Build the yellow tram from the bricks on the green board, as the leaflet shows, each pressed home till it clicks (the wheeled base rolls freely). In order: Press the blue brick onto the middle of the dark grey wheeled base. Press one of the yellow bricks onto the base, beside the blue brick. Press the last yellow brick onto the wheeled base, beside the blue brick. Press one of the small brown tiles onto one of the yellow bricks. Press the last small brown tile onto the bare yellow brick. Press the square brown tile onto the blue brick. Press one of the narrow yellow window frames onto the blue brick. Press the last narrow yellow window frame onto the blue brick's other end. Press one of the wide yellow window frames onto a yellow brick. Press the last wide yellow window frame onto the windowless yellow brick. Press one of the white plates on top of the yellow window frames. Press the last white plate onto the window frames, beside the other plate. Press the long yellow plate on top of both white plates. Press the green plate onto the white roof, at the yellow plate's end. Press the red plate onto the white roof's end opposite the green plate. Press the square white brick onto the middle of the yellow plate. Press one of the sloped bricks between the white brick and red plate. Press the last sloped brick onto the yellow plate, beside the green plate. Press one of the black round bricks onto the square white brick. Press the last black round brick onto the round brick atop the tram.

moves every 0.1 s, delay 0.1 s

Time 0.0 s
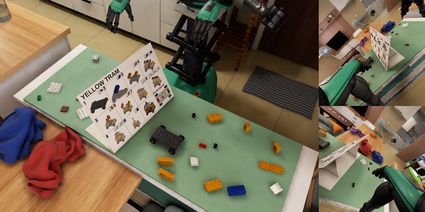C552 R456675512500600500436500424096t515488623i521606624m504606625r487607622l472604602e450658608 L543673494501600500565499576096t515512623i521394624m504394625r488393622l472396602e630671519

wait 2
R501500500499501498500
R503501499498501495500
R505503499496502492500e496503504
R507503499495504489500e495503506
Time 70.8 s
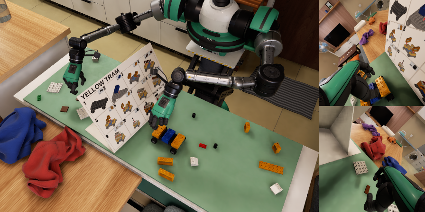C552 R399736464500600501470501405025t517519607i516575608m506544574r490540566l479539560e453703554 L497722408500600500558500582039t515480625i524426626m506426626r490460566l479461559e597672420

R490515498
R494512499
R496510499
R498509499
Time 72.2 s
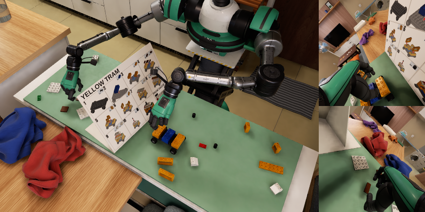C552 R396745462500600500473500404025t517519607i516575608m506544574r490540566l479539560e454705549 L497722408500600500558500582039t515480625i524426626m506426626r490460566l479461559e597672420

R500505500
R500504500
R500504500
R500504501
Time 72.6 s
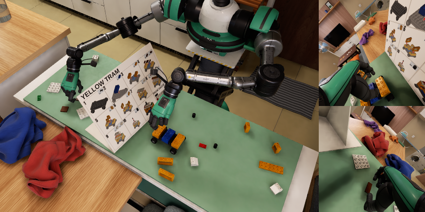C552 R395747462500600499473499404025t517519607i516575608m506544574r490540566l479539560e454705549 L497722408500600500558500582039t515480625i524426626m506426626r490460566l479461559e597672420

R500504501
R500503500
R501503500
R501502500
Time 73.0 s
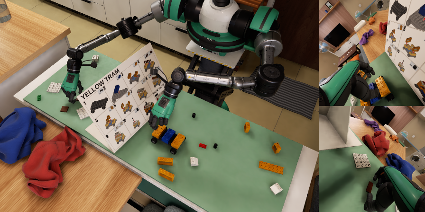C552 R395749462500600499473500404025t517519607i516575608m506544574r490540566l479539560e454706549 L497722408500600500558500582039t515480625i524426626m506426626r490460566l479461559e597672420

R500502500
R500502500
R500502500
R500502500
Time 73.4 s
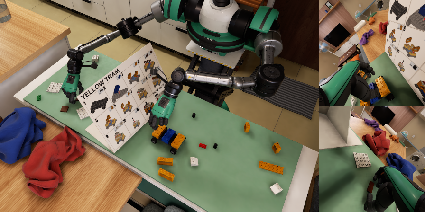C552 R395750462500600499473500404025t517519607i516575608m506544574r490540566l479539560e455706549 L497722408500600500558500582039t515480625i524426626m506426626r490460566l479461559e597672420

R500502500
R501502500
R501502501
R500502501
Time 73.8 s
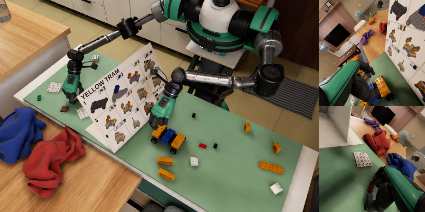C552 R395751462500600499473499404025t517519607i516575607m506544574r490540566l479539560e455707549 L497722408500600500558500582039t515480625i524426626m506426626r490460566l479461559e597672420

R500500500
Rt500499499
hold
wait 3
Rt500500501
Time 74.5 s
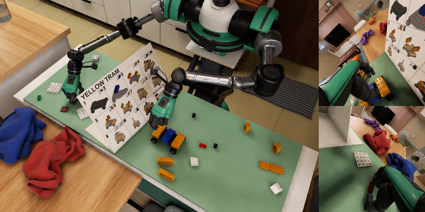C552 R395751462500600499473499404025t517519606i516575607m506544574r490540566l479539560e455707549 L497722408500600500558500582039t515480625i524426626m506426626r490460566l479461559e597672420

Rt500504500i500495500
hold
Rt500504500
Ri500495500
hold
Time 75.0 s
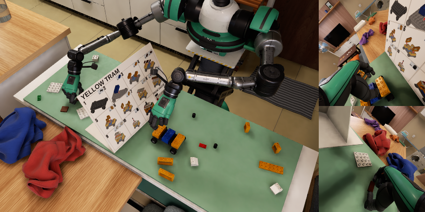C552 R395751462500600499473499404018t517523606i517570607m506544574r490540566l479539560e455707549 L497722408500600500558500582039t515480625i524426626m506426626r490460566l479461559e597672420

Rt501503500i501495500
R500499501i500501500
R500496501t500502499i500497499m500500499r500500499
R500493500t500504498i501494497m500500497r500500497l500500498
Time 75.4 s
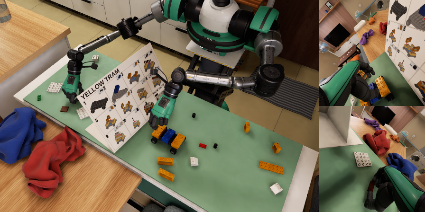C552 R395750462500600500473500404016t517525606i517568608m506544574r490540566l479539560e455706549 L497722408500600500558500582039t515480625i524426626m506426626r490460566l479461559e597672420

R500490500t500507497i502490496
R500489500m500500497r500500497l501500497
R500488500t500509497i501490496m500500497r500500497
R500492500m500500497r500500497l501501497
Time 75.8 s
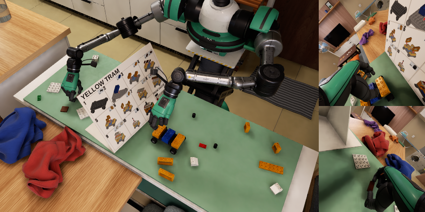C552 R395746462500600500473500404015t517525607i518567607m506544570r490540563l479539557e454705549 L497722408500600500558500582039t515480625i524426626m506426626r490460566l479461559e597672420

Rm500500497r500500497
Ri502490496m500500497r500500497l500500498
Rm500500497l500500498
R501498500m500500497r500501497l500500498 L501498500
R503490499 L504493498
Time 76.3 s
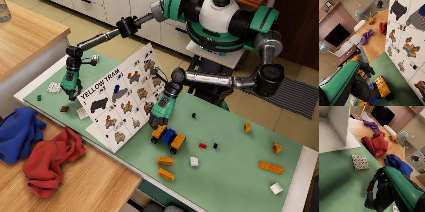C552 R395745462500600500473500404015t517525607i518567607m506544566r490540559l479540553e454705549 L497722408500600500558500582039t515480625i524426626m506426626r490460566l479461559e597672420

R506481498500501500500m500501498l500501498 L510488494
R513471495500502500500 L522489488
R520464492500504500500m500501498r499501499 L533493482
R525459490501505500500 L539496477
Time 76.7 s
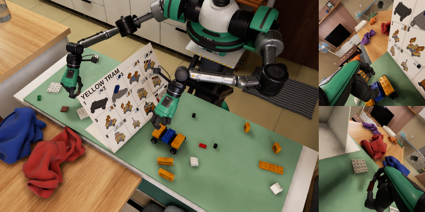C552 R399736460500600499471499404016t517525607i518567607m506545564r490541557l479541551e453703551 L503718404500600500558500582039t515480625i524426626m506426626r490460566l479461559e606671418

R528459488501505500500 L540498476e540498499
R528460488500504500500r500501499l500501500 L538500478e537497501
R528460488500504500500 L533500481e532499503
R528459488500505499500 L524499486
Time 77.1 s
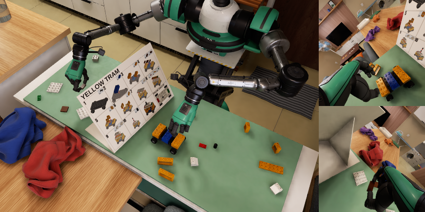C552 R411718455499600500464500407016t517525607i518567607m506545562r490542556l478541551e451700549 L520717395500600500558500582039t515480625i524426626m506426626r490460566l479461559e622670419

R528459488500505499500 L517500490
R528460488500505500500 L509501495
R528460488500504500500
R528459488500504500500
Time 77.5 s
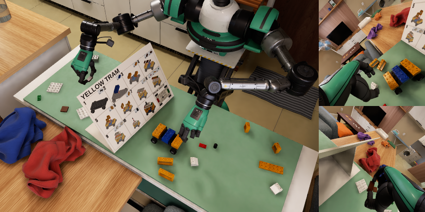C552 R423701450499600500457499410016t517525607i518567607m506545562r490542556l478542551e450696542 L526717391500600500558500582039t515480625i524426626m506426626r490460566l479461559e626671420

R528459488500505499500
R528459488500505499500
R528460488501504500500
R526463489501504500500
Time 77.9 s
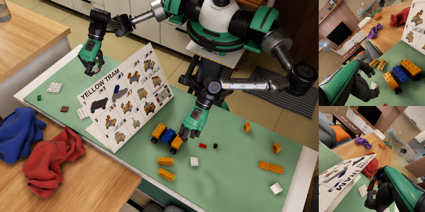C552 R435683445500600500451500413016t517525607i518567607m506545562r490542556l478542551e450689529 L526717391500600500558500582039t515480625i524426626m506426626r490460566l479461559e626671419

R523468491500504500500e501478480
R517476493500503500500e499478490
R511483495500502500500e498481496
R506491498e499489499
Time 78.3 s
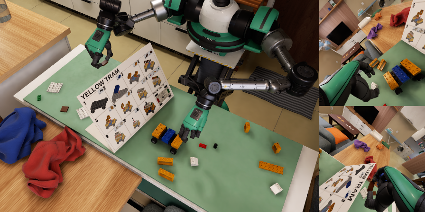C552 R444671442499600501446500416016t517525607i518567607m506545562r490542556l478542551e450680523 L526717391500600500558500582039t515480625i524426626m506426626r490460566l479461559e626671419

hold
hold
hold
hold
B498505500
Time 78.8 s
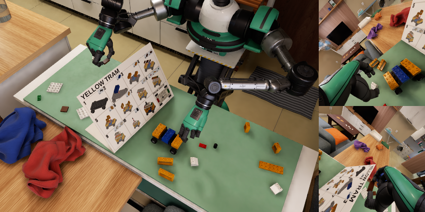C552 R445670441500600500446500416016t517525607i518567607m506545562r490542556l478542551e450679523 L526717391500600500558500582039t515480625i524426626m506426626r490460566l479461559e626671420

B494513500
B489523500
B486531500
B483538500
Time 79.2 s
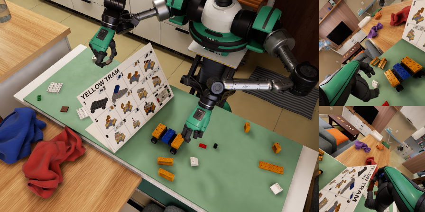C552 R452670440500600500446500416016t517525607i518567607m506545562r490542556l478542551e460679522 L532717390500600500558500582039t515480625i524426626m506426626r490460566l479461559e636671418

B480543500
B479546500
B479546500
B479545500
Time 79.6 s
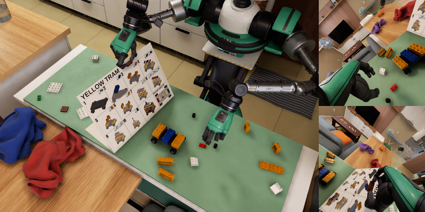C552 R473670438500600500446500416016t517525607i518567607m506545562r490542556l478542551e481679519 L554717388500600500558500582039t515480625i524426626m506426626r490460566l479461559e657671416

B480543500
B483538499
B486531499
L498500500 B489522500
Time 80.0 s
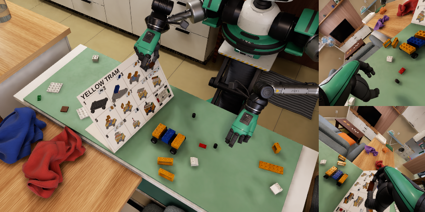C552 R493669436499600500446500416016t517525607i518567607m506545562r490542556l478542551e499679517 L574717385500600500558500582039t515480625i524426626m506426626r490460566l479461559e675671413

B494513501
hold
Rt500510495i501490497r500501500
hold
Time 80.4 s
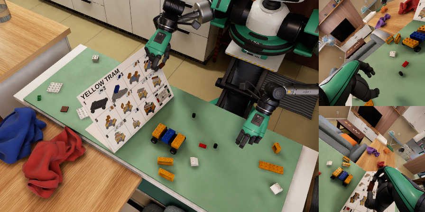C552 R498669435499600500446500416016t517525607i518567607m506545562r490542556l478542551e503679517 L579717385500600500558500582039t515480625i524426626m506426626r490460566l479461559e679671413

hold
hold
hold
hold
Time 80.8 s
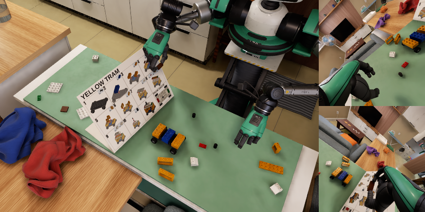C552 R498669435500600500446500416016t517526606i517568609m506545562r490543556l478542551e503679517 L578717385500600500558500582039t515480625i524426626m506426626r490460566l479461559e679671413

R499500500
hold
hold
R503508495
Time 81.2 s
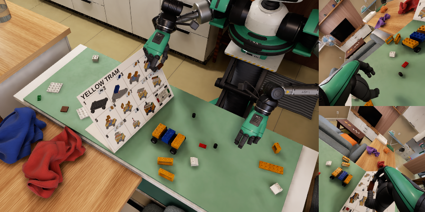C552 R497670435500600500446500416016t517526606i517568609m506545562r490543556l478542551e503679517 L578717385500600500558500582039t515480625i524426626m506426626r490460566l479461559e679671413

R506517488
R508528481500500499500
R510536476t500508497i502489495
R512541472501500499500
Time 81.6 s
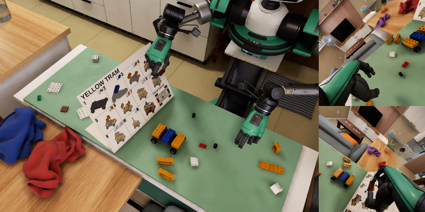C552 R500679429501600501446501416016t517526606i517568609m506545562r490543556l478542551e505684514 L578717385500600500558500582039t515480625i524426626m506426626r490460566l479461559e679671413

R513542471
R513543471500500499500
R513544471500500498500
R513543471
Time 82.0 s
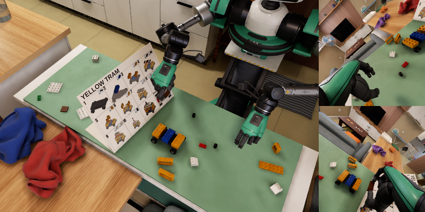C552 R506697416502600502446503416016t517526607i517568609m506545562r490543556l478542551e509691509 L578717385500600500558500582039t515480625i524426626m506426626r490460566l479461559e679671413

R513543471
R513544471500500499500
R512543472e514510486
R510541476e513509488
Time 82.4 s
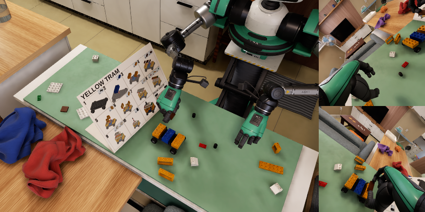C552 R512716404505600503446505416016t517526607i517568609m506545562r490543556l478542551e516697502 L578717385500600500558500582039t515480625i524426626m506426626r490460566l479461559e679671413

R508536482499501499500e512509491
R505528489
R502520495
R501511499
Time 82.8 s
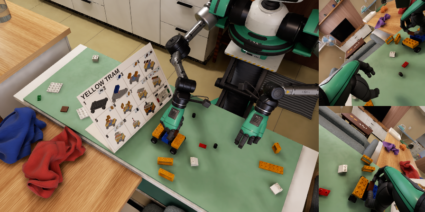C552 R515731397506600503446505416016t517526607i517568609m506545562r490543556l478542551e520700500 L578717385500600500558500582039t515480625i524426626m506426626r490460566l479461559e679671413

R500503500500500500500
hold
hold
hold
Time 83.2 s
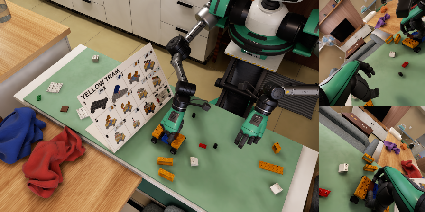C552 R515732396506600503446505416016t517526607i517568609m506545562r490543556l478542551e520700500 L578717385500600500558500582039t515480625i524426626m506426626r490460566l479461559e679671413

hold
R500501500
R501503499
R502504498500499501500
R502504498
R503504498
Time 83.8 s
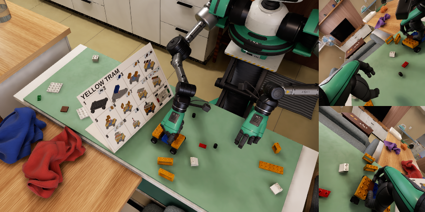C552 R515734396505600502446505416016t517526607i517568609m506545562r490543556l478542551e521701499 L578717385500600500558500582039t515480625i524426626m506426626r490460566l479461559e679671413

R502503499499500500500
R501502499
R500501500
R500501500
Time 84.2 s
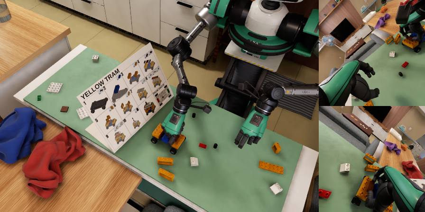C552 R516735395505600502446504416016t517526607i517568609m506545562r490543556l478542551e521701499 L578717385500600500558500582039t515480625i524426626m506426626r490460566l479461559e679671413

R500501500
R500501500
R501502500
hold
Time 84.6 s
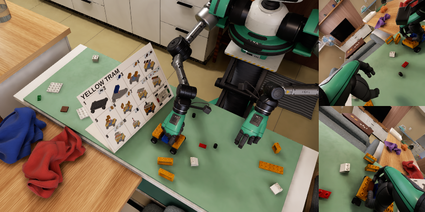C552 R516736395505600502446504416016t517526607i517568609m506545562r490543556l478542551e521702499 L578717385500600500558500582039t515480625i524426626m506426626r490460566l479461559e679671413

R500502501
R500503501
R500500500
hold
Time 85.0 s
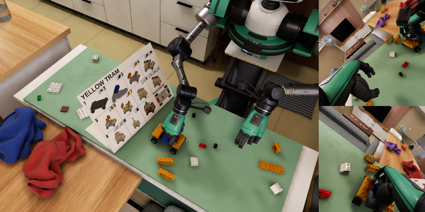C552 R516736395505600501446504416016t517526606i517568609m506545562r490543556l478542551e521702499 L578717385500600500558500582039t515480625i524426626m506426626r490460566l479461559e679671413

Ri502488494
hold
hold
hold
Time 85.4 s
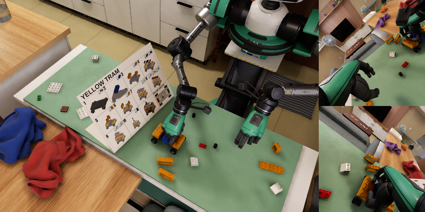C552 R516736395505600502446504416016t517525607i517567608m506545562r490543556l478542551e521702499 L578717385500600500558500582039t515480625i524426626m506426626r490460566l479461559e679671413

hold
hold
R500500501
R501501502
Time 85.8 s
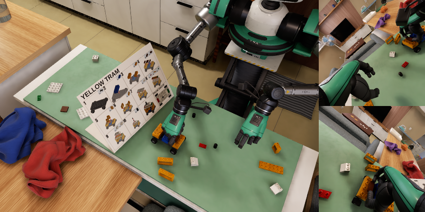C552 R516736395505600502446504416016t517525607i517567608m506545562r490543556l478542551e521702499 L578717385500600500558500582039t515480625i524426626m506426626r490460566l479461559e679671413

R501501502
R501501502
R501501502
R501501502
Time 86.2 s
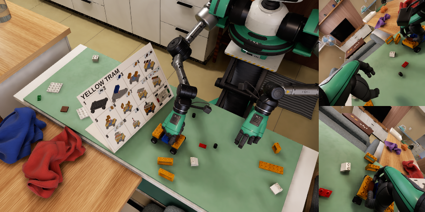C552 R516736396505600502446504416016t517525607i517567608m506545562r490543556l478542551e521702500 L578717385500600500558500582039t515480625i524426626m506426626r490460566l479461559e679671413

R501500501
R500500500
R500500499
hold
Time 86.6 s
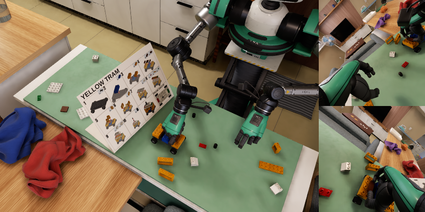C552 R516736396505600502446504416016t517525607i517567608m506545562r490543556l478542551e521702500 L578717385500600500558500582039t515480625i524426626m506426626r490460566l479461559e679671413

hold
hold
hold
R500499501t500506497i502492496
Rt500502499i501497499
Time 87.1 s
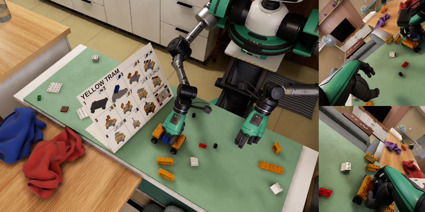C552 R516736396505600502446504416016t517525607i517567608m506545562r490543556l478542551e521702500 L578717385500600500558500582039t515480625i524426626m506426626r490460566l479461559e679671413

Rt500499500i500501500
R500499500
Rt499497500i499503500
hold
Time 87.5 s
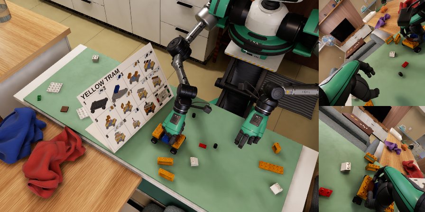C552 R516736396505600502446504416017t517524607i517568608m506545562r490543556l478542551e521702500 L578717385500600500558500582039t515480625i524426626m506426626r490460566l479461559e679671413

Ri500503500m500499503r500499502l500499501
Rm500499507r500498504l500500503
R500499500t500501500m500499509r500499503l500499504
R500495500m500499507r500499507
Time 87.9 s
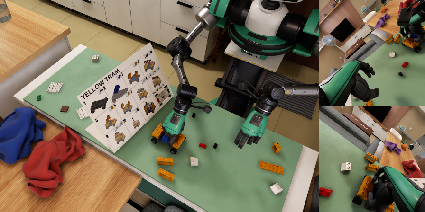C552 R516736396505600502446504416020t516522607i517571608m506544567r490541559l478541553e521702500 L578717385500600500558500582039t515480625i524426626m506426626r490460566l479461559e679671413

R500492500t501503499i500497499m500500506r500499507l501498506
R500494501t501505500i500495500m500500503
R500498501500500501500i500495500
Rt500503500i500495500
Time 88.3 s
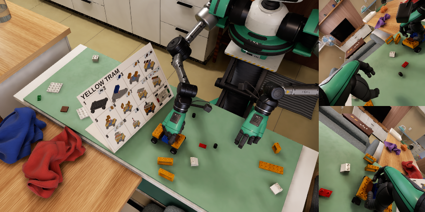C552 R516734396505600502446504416015t517526607i517568608m506543574r490540566l479539559e521702500 L578717385500600500558500582039t515480625i524426626m506426626r490460566l479461559e679671413

R500499500500500501500i501495500
R500499500499499501500t500502500i501495500
R500499500499499502500t501502500i501495500
R500500501t500503500i500495500
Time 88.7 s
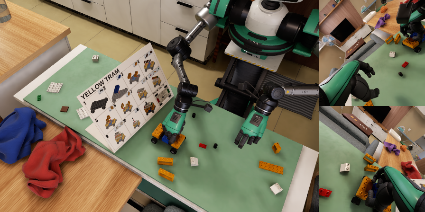C552 R516734396503600501447502415009t517528607i518562608m506543574r490540566l479539560e521702500 L578717385500600500558500582039t515480625i524426626m506426626r490460566l479461559e679671413

R500500501500500501500t500504500i500495500
R499500501499500501500t500504500i500495500
R499500501499500501500t500504500i501495500
R500502500t500503500i501495500
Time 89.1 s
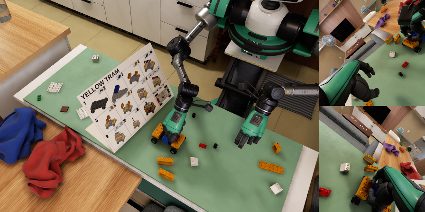C552 R516734396501600500447500415002t517533607i518557608m506543574r490540566l479539560e520702501 L578717385500600500558500582039t515480625i524426626m506426626r490460566l479461559e679671413

R501503500t500503499i501495499
R501505500t500503499
R500506500t500503500
R500506500t500503500i500499500
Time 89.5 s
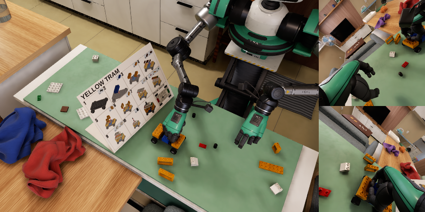C552 R516735396501600500447500415000t517537606i520551607m506543574r490540566l479539560e521703501 L578717385500600500558500582039t515480625i524426626m506426626r490460566l479461559e679671413

R500508501t500504500
R500510501t500504500
R499510501t500504500
R499510501
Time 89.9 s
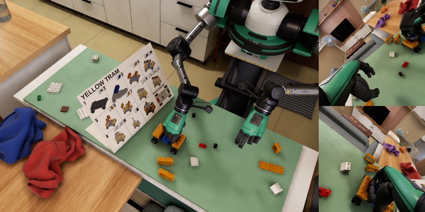C552 R516736396501600499447499415000t517540606i520551607m506543574r490540566l479539560e521703501 L579717385500600500558500582039t515480625i524426626m506426626r490460566l479461559e679670413

Rt501502499i500498500r500500499l500500499
R499508501t501505497i501495498m500500497r500500497l500500497
R499505501t501508495i501492496l501500497
Rm500500497r500500497
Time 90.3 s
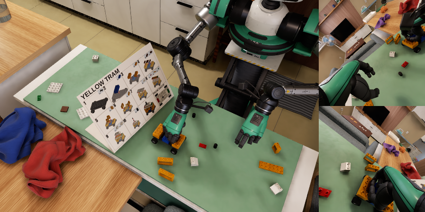C552 R516736396501600499447499415000t518540605i520551606m506543573r490540565l478539558e521703501 L579717385500600500558500582039t515480625i524426626m506426626r490460566l479461559e679671413

Rm500500497r500500497l501501498
Rm500500497r500500497l501500498
Rm500500497r500500497l500500498
Rm500500497r500500497l500500498
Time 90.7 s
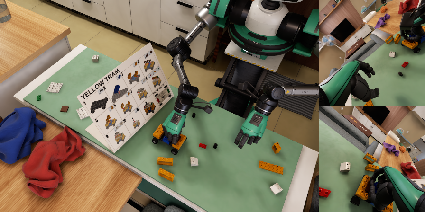C552 R516737396501600499447500415000t517541605i522550606m506543569r490540561l479540555e521703501 L578717385500600500558500582039t515480625i524426626m506426626r490460566l479461559e679671413

R500503501
R500501501t501505498i499496498m500500501r500501500l501500500
R500497501t501500500i498501500m500500505r500501503l501499502
R500493500t500497501i497506501m500500506r500499504l500499505
